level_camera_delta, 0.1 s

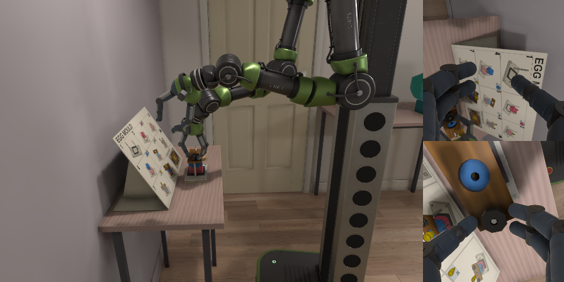R -89 446 1058, 0 100 0, 94 0 -35, 35, tips 0 -27 145, 12 25 146, -12 25 147. L -139 238 821, -55 83 5, -82 -55 16, 39, tips 0 29 146, 12 -27 147, -12 -27 147. Camera 1362, -1 35 94, 100 4 0

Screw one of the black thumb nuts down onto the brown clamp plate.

R500501500500501500498t500502500i500498500m500498500 L500500500500500500501t500500500i500500500m500500500
